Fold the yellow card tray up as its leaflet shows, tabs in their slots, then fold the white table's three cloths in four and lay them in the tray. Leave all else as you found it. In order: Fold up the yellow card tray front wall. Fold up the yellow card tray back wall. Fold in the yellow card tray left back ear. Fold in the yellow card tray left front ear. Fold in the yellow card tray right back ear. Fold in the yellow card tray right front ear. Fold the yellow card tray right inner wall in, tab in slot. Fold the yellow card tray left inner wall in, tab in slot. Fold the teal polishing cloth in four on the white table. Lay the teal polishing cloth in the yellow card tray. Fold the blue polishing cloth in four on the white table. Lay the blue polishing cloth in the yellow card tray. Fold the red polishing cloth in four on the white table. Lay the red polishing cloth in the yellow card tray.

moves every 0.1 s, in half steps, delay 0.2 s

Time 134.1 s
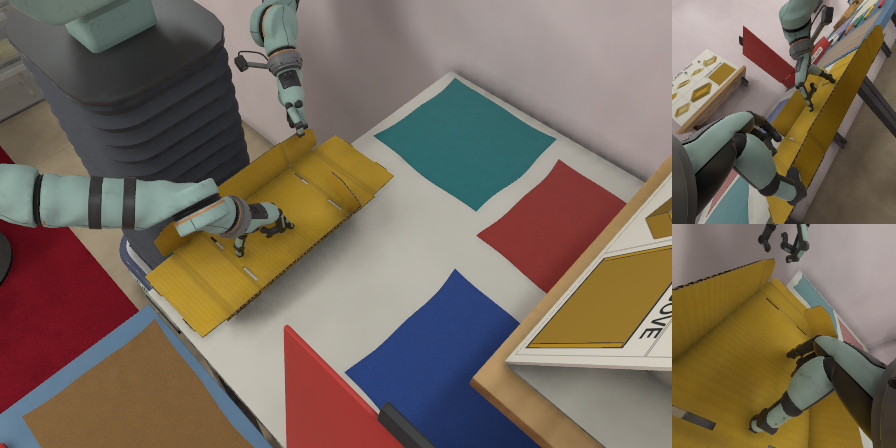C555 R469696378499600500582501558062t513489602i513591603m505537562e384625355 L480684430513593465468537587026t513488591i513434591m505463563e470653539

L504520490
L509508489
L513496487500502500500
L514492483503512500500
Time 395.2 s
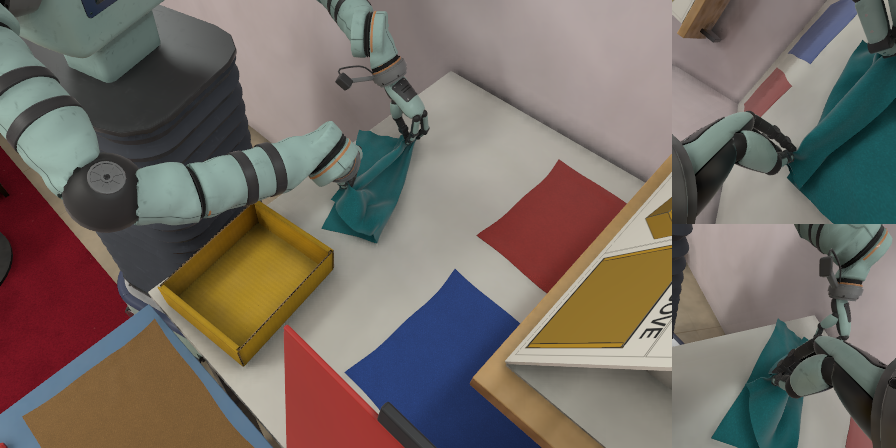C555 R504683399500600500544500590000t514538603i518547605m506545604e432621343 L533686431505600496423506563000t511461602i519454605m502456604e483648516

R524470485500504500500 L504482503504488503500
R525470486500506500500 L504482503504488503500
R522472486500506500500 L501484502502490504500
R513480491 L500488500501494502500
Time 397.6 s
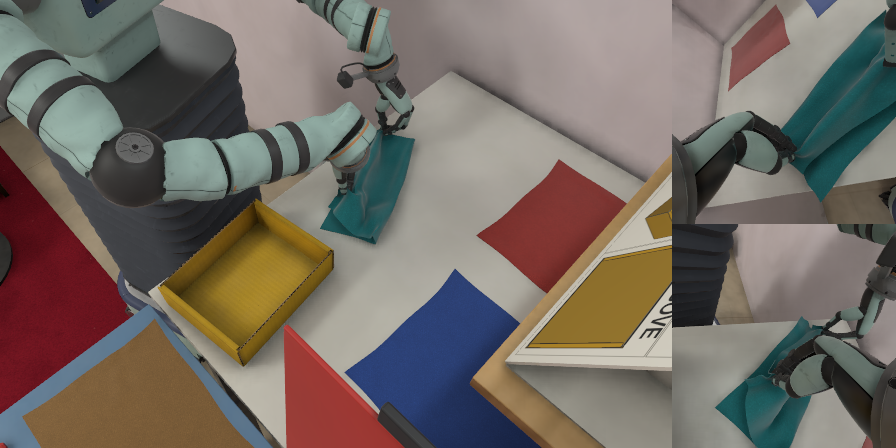C555 R503686398495598479523521595000t514538602i518546605m507546604e440617349 L522687438475596510410473535000t513461602i520454605m507455605e481651509

R493516499496496502500 L494512501
R493514499496496502500 L494510501
R493506499 L494504501
L496500500
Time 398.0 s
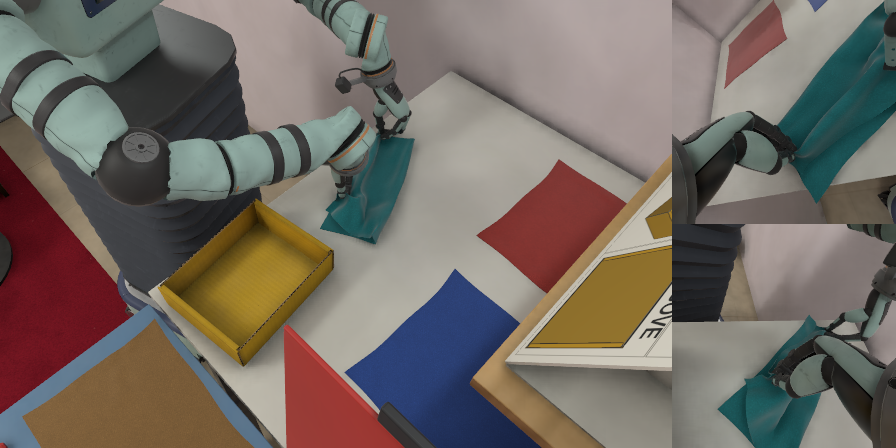C555 R502690398495597477519524595000t514538602i518546605m507546604e440619352 L521690438474596510410473535000t513461602i520455605m507455605e480652509

R495498498
hold
hold
R496502497502500499500 L496500502498500492500
R497504495504500498500 L495504503494500485500
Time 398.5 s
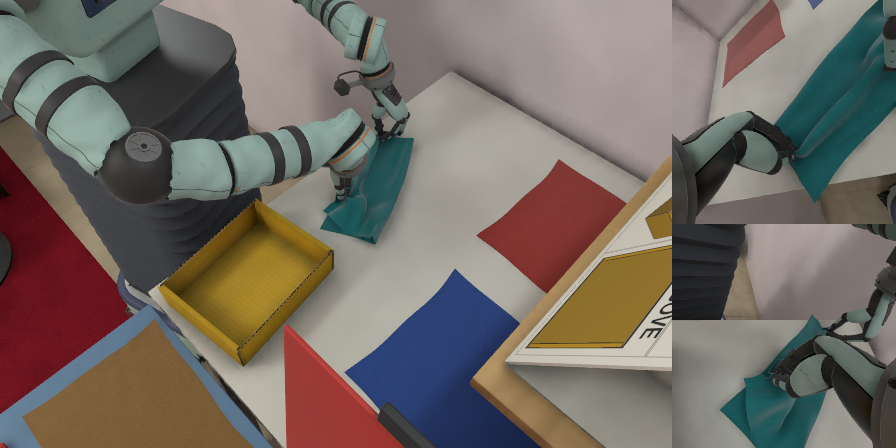C555 R502691399495597476518524595000t514538602i518546605m507546604e440619352 L521691438474596510410473535000t513461602i520455605m507455605e479652509

R497504495504500498500 L494504501493500483500
R497502495504502498500 L494504501493500483500
R495500496504502498500t503524487i498481491m498491496 L494502501495500487500t504477487i497519490m497509495
R494498494504502500500t500506497i499493497m498497499 L495500503498500492500t501494497i498507497m497503498
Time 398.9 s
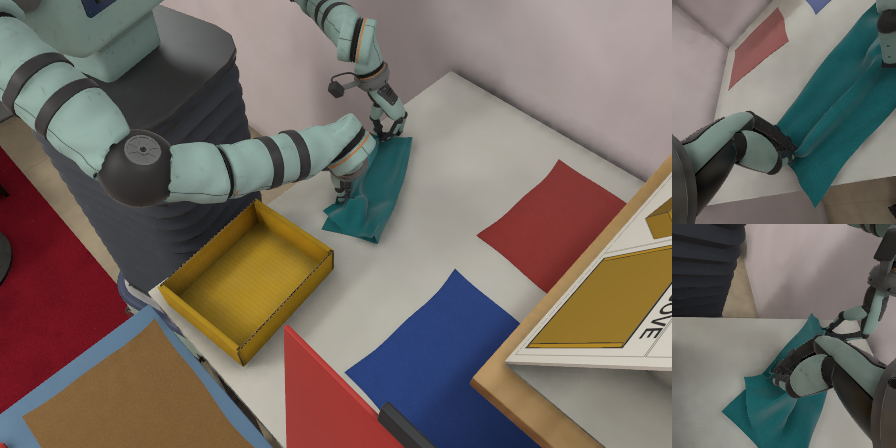C555 R502692398496597478518522596000t514538602i518546605m507546604e439621352 L520692438482598506408481535000t513461602i520454605m507455605e477653512

R494498494504502500500t499492502i499503500m498504501 L496498502500502496500t501509502i499496500m498496500
R495498496504500498500t499491502m498502501 L496498500500502496500i499497500m500496501
R494496497504500498500t500487501i500507500m498506500 L494498501499500494500t502514502i499493500m500492501
R494496497504502498500t500494500i500503500m499503500 Lt500507501i499496500m500496500
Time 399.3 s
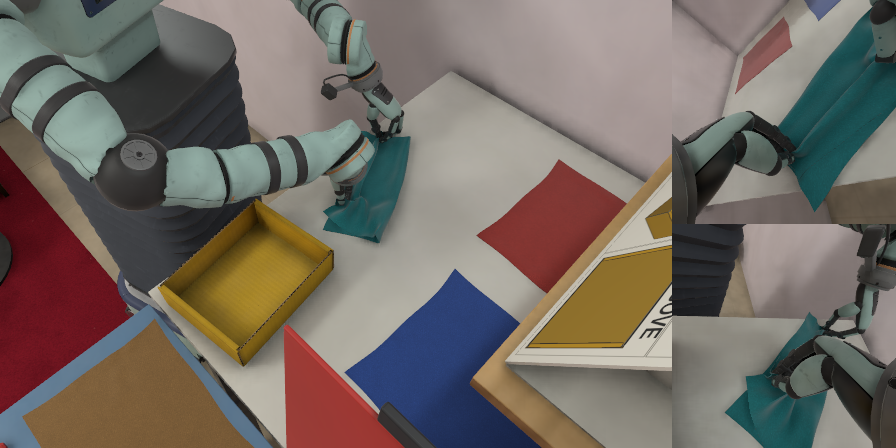C555 R502692397496598481520519596000t513536603i518547605m505548605e438622351 L520693438489599504407488536000t512463602i519453605m503454605e475654514

R494498497504502498500t500493500i500506500m500506500 L493496499498500496500t500507501i500494500m500494500
R496498497504502500500t500498500i500502500m500502500 L495496498497500495500t500502500i500498500m500498500
R496496497t500495500i500506500m500505500 L496498500499500494500t500505500i500495500m500495500
R494496497502500499500t500498500i500503500m500503500 L494498501500500496500t500502500i500498500m500498500
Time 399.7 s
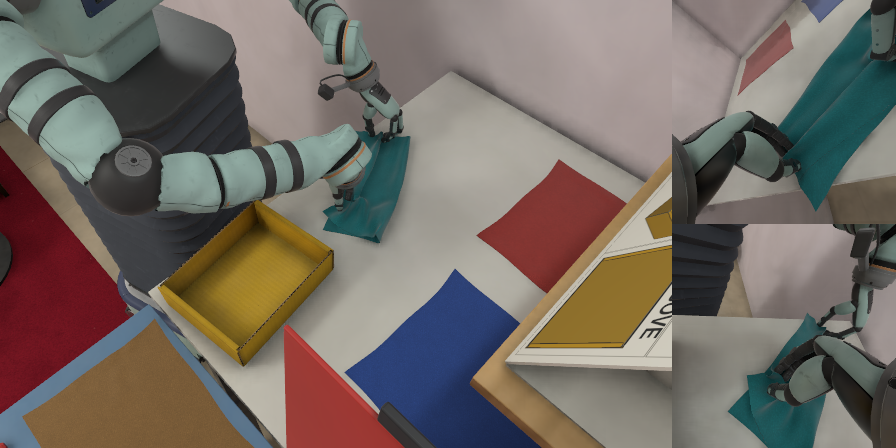C555 R501692397497599484520517597014t512526604i518553605m503553605e437622350 L520693439492600503407492536015t513475604i517447605m504447605e474654515

R494498497504502498500t500494500i500506500m500506500 L494498501498500496500t500506500i500494500m500494500
R494498497504502500500t500497500i500502500m500503500 L494498501498500496500t500502500i500498500m500498500
R494496497504500500500t500494500i500505500m500505500 L494498501500500496500t500506500i500494500m500494500
R496496497504500498500t500497500i500502500m500502500 L495498498497500495500t500502500i500498500m500498500
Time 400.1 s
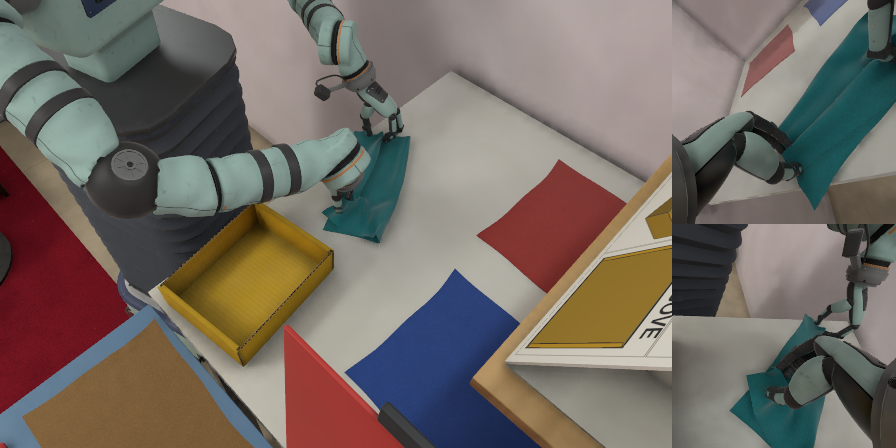C555 R501692396497599486521514597024t512522604i518558605m503558605e436623349 L519693439496600501407495536023t513479605i517443605m504443605e473654517

R496498497504502498500t500494500i500506500m500505500 L495498498497500495500t500506500i500494500m500494500
R494496497t500498500i500502500m500502500 L496496500500502496500t500502500i500498500m500498500
R495488498504502498500t500496500i500504500m500504500 L497486499501508497500t500505500i500496500m500496500
R497478499506504499500i500502500e507490501 L500476496500512500500t500502500i500499500m500499500
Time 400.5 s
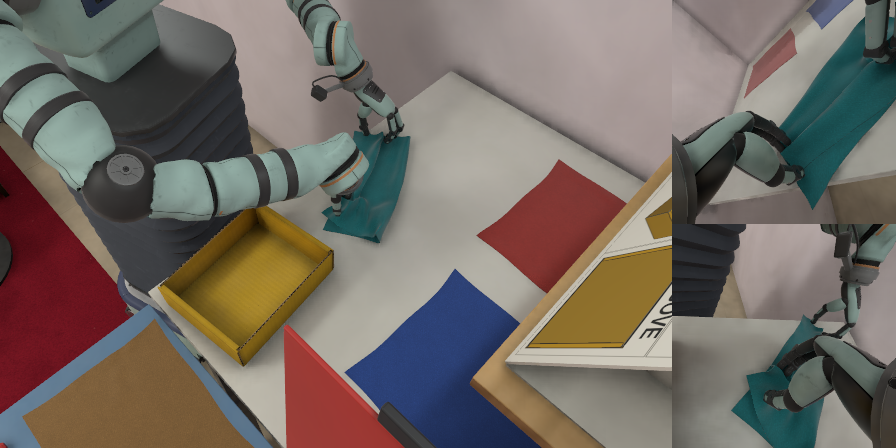C555 R501692396497599489522511597033t512516604i518562605m503562605e435624348 L519693439499600500407499536032t513483605i517438605m503438605e471655518

R498474501508506498500t501497500i500503500m500503500 L503472496500516500500t500503500i500497500m500497500
R498474501508504498500 L504472495500516500500t500502500
R496474502506504499500 L503472494500516500500t500502500
R496474502506504499500t500498500i500501500m500501500 L503472494500516500500t500502500i500498500m500498500
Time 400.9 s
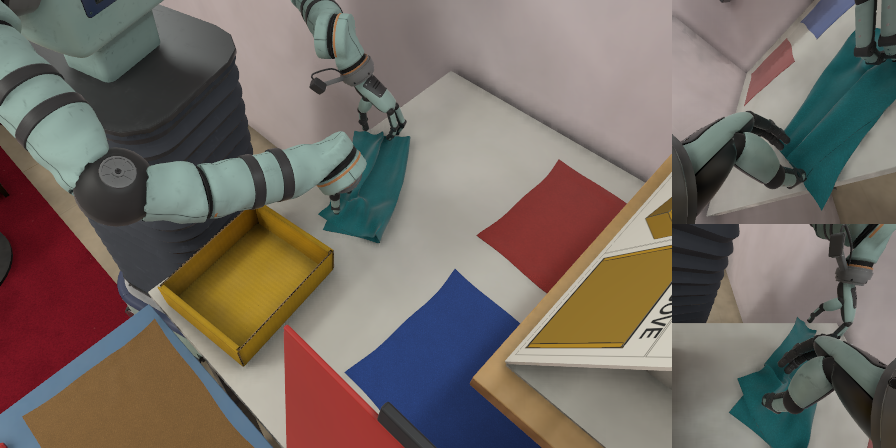C555 R501688396498600493525507597041t512513604i518566605m503566605e434622346 L519689439500600500410500544039t513487605i518435605m503434605e474653519

R497474499506504499500 L504470495500516500500m500499500
R496476502505504497500 L502472495500514500500
R496484502504504498500 L500484496500508500500e522482506
L497494499
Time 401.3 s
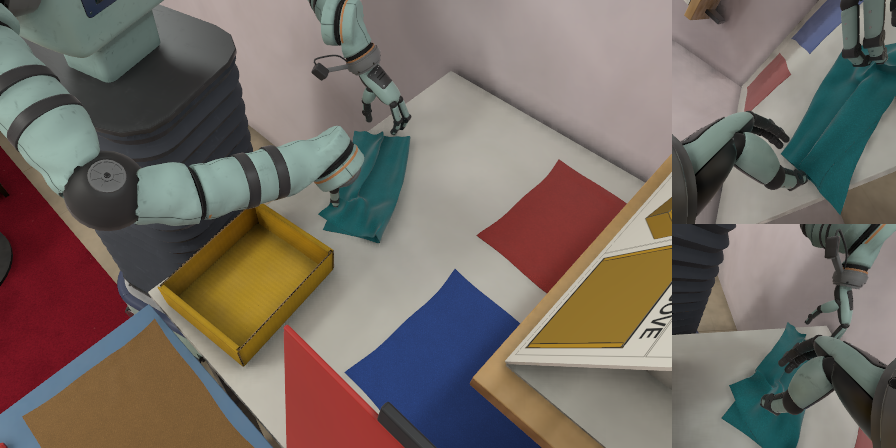C555 R501683397499600498528502596044t513511604i518567605m503567605e432621343 L521683438500600500416500554044t512489605i518432605m503432605e479649521

hold
hold
R492508502502508499500 L497508499500490500500
R489518504502514499500 L500516500500480500500
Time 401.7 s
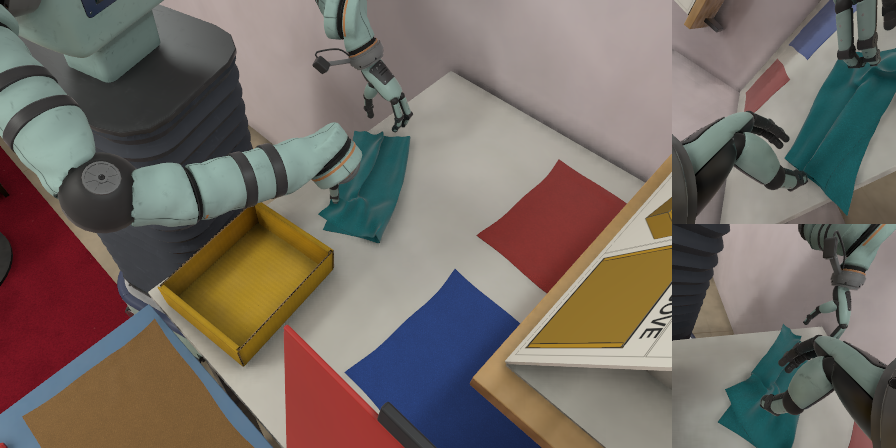C555 R501681397500600499530501596044t513511604i518568605m503568605e432620342 L521681437500600500418500557044t512489605i518432605m503432605e481647522

R489520504502518499500 L499520498500476500500
R488520507502518499500 L499520498500474500500
R488520507502518499500 L500520500502474499500
R487520505502518499500 L500520500501476497500
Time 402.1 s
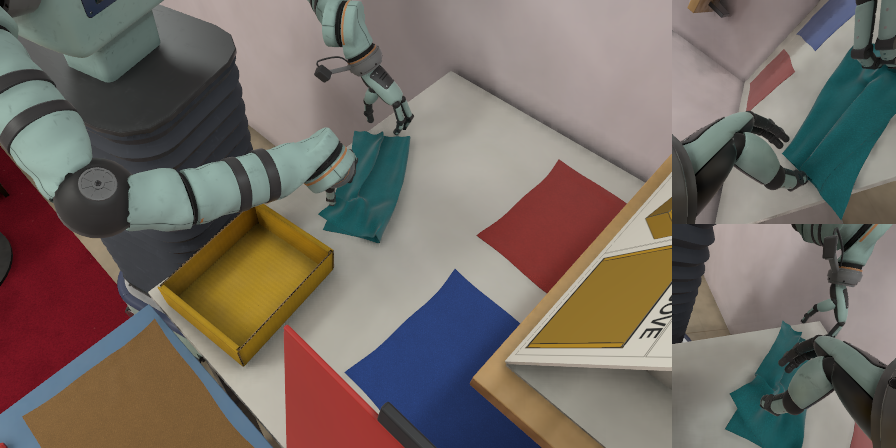C555 R500685398500600501538500592044t513511604i518568605m503568605e429622342 L522685437500600500412500547044t512489605i518432605m503432605e478650519

R489520504501518497500 L498520501499476498500
R489518506501516497500 L498516501500476500500
R490510503502510499500 L497508499500486500500
L497502499
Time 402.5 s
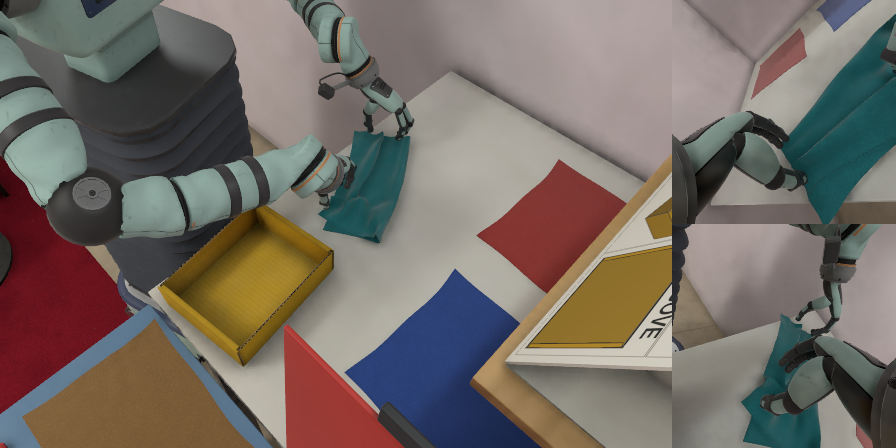C555 R498690399501600502550498586044t513511604i518568605m503568605e426625341 L522690438500600500404500529044t512489605i518432605m503432605e473655514

hold
hold
R496500500 L497500499
R496504500 L497502499
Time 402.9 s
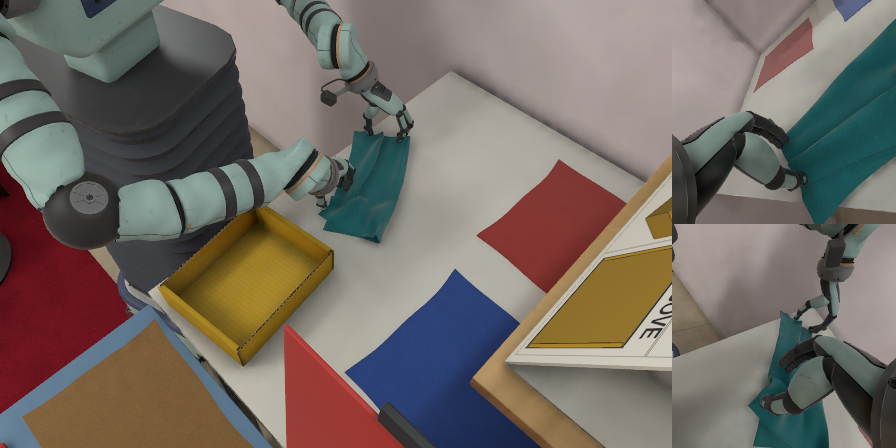C555 R498691399501600502554497584044t513511604i518568605m503568605e425626341 L522691438500600499403500523044t512489605i518432605m503432605e472656513

R497506499502500499500 L497504499
R497506499 L497504499
R496506500 L497504499
R496504500 L497504499
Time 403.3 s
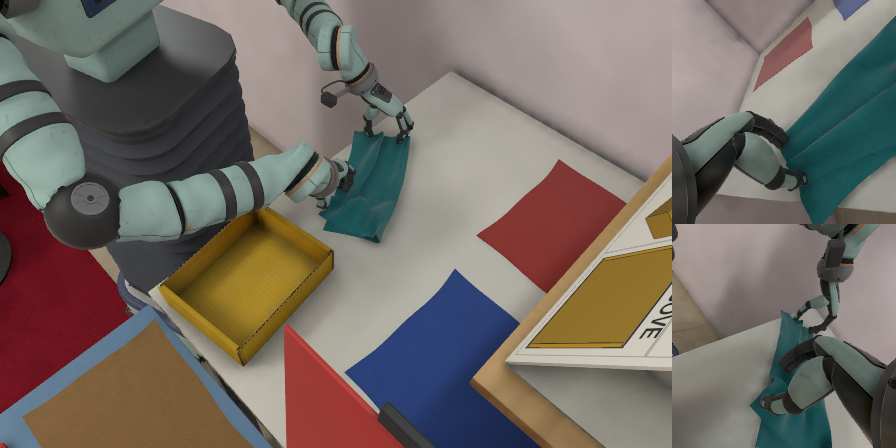C555 R498693400502600503554497584044t513511604i518568605m503568605e425627341 L523692438500600499403500523044t512489605i518432605m503432605e472656513

R496504500502500499500 L497504499501500502500
R497504499 L497504499
R497504499 L496504497
R496504500 L496504500
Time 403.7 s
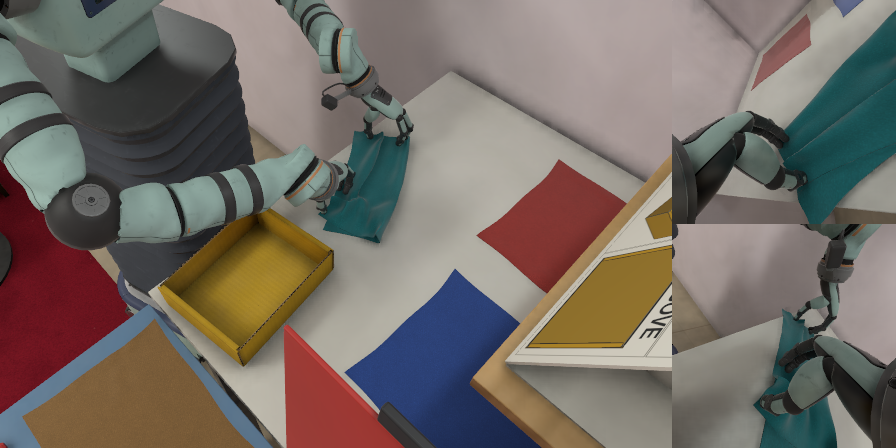C555 R497694400502600504554496584044t513511604i518568605m503568605e425628342 L523694438499600500403499523044t512489605i518432605m503432605e472656513

hold
L497500499
hold
hold
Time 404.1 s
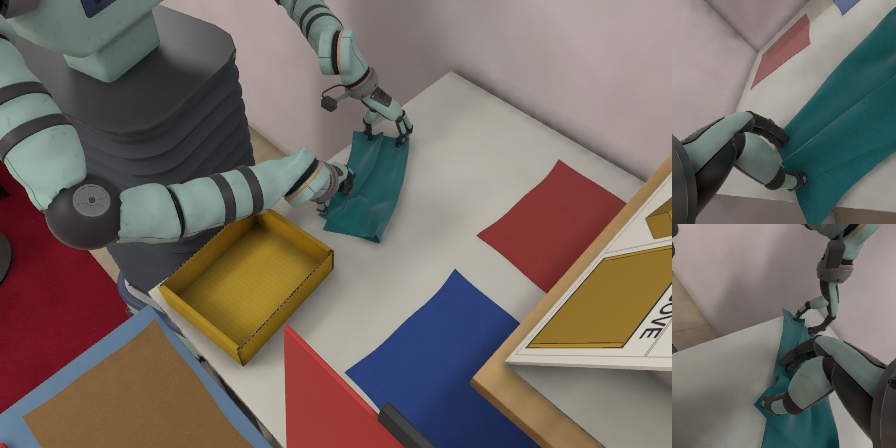C555 R497695400502600504554496584044t512510604i518568605m503568605e425628342 L522695438499600500403499523044t512489605i518432605m503432605e471656513

Rt501500501 L497500499
Rt501499501i500502500m500502500 L497502499t500502500i500498500m500498500
R496500497t501498501 L496502500m500497500
R495500496499496498500t501497500i500503500m500503500 L493500499t500503500m500496501
R495502496499494498500t501496500 L493500499t500504500i500496500m500495501
R497502495500494500500t500495500i500502500m500502500 L493502499m500495501
R496502493t500494500i500502500m500502500 L493502499t500504500i500497500m500494500
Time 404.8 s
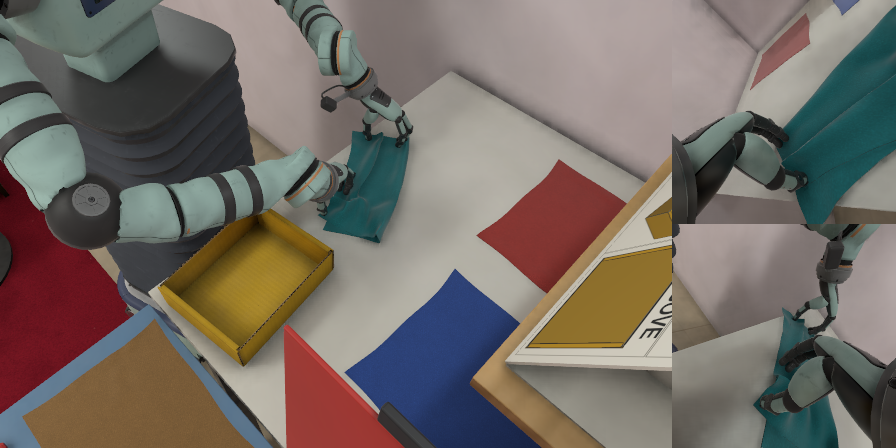C555 R497695399502600503553496585047t513510605i518570605m503570605e425628342 L522695438499600500403499523047t512491605i518430605m503431605e471656513

R495502496502496499500t500494499i500502500m500502500 L494502501i500498500m500494500
R495502496502494499500t500493499i500503500m500503500 L494502501t501504500i500497500m500493500
R497502495502494499500t500493499i500503500m500503500 L493500499t501504500m500493501
R497500495500494500500t500494500i500503500m500503500 L493500499t501505500i500497500m500492501
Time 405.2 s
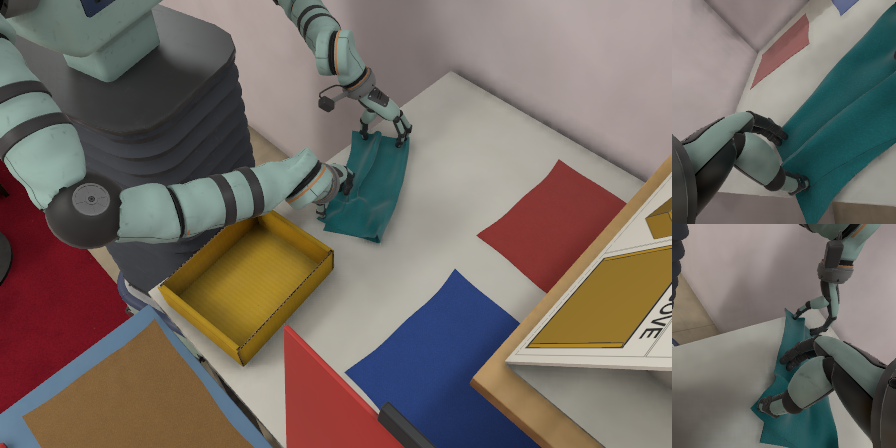C555 R497695399502600503550496586053t513506605i518572605m503572605e425628342 L521695438499600500403500523055t512494605i518427605m503427605e471657513

R497500495500494500500t499495500m500503500 Lt500505499i500497500m500493500
R497500495502494499500i500502500 L494502501t500503500i500497500m500493500
R495500496t499497500i500503500m500503500 L493502499t500503500i500496500m500493500
R495500496500496500500 L493500499
